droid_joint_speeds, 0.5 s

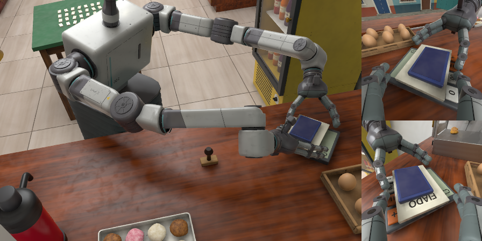R joints 103 10 -68 34 117 -58 30, 902 -35 46, 36 80 -49, 93 -36 8, 126, tips 0 -75 145, 12 73 147, -12 73 147. L joints 100 12 -60 35 109 -61 31, 902 57 46, 36 -80 -48, -93 -37 -8, 126, tips 0 74 146, 12 -73 147, -12 -73 147. Torso joints 151. Camera 1016 -754 791, -46 56 -69, 82 57 -8

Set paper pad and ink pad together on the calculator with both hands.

[0.03, 0.02, 0.01, 0.02, -0.01, -0.03, 0.03, 0.00, 0.000, 0.003, 0.000, 0.000, 0.000, 0.000, 0.000, 0.000, 0.000, 0.02, 0.03, 0.00, 0.05, -0.01, -0.01, 0.05, 0.00, 0.000, 0.000, 0.000, 0.000, 0.000, 0.000, 0.000, 0.000, 0.000, 0.000]
